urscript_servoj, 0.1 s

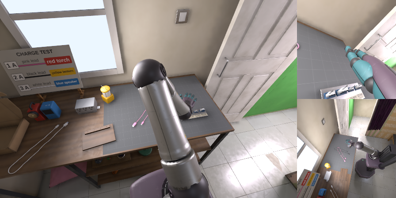R joints -10 51 -40 121 -1 -35 38, 507 -246 107, 25 -21 -95, 72 -62 33, 27, tips 59 102 75, 26 141 100, 4 148 107, -17 140 103, -40 117 92. Torso joints 704. Base. Camera 19 133 808, 65 -18 -74, -26 -97 0
servoj([-0.1699, 0.8939, -0.7018, 2.1148, -0.0105, -0.6071, 0.6562])
rq_move(182)
set_thumb([0.059, 0.102, 0.075])
set_index([0.026, 0.141, 0.100])
set_middle([0.004, 0.148, 0.107])
set_ring([-0.017, 0.140, 0.103])
set_little([-0.040, 0.117, 0.092])
set_torso([0.704])
set_base([0.000, 0.000, 0.0000])

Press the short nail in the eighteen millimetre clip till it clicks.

rq_move(220)
set_thumb([0.057, 0.087, 0.085])
set_index([0.017, 0.104, 0.124])
set_middle([0.003, 0.111, 0.125])
set_ring([-0.016, 0.114, 0.118])
set_little([-0.041, 0.112, 0.095])
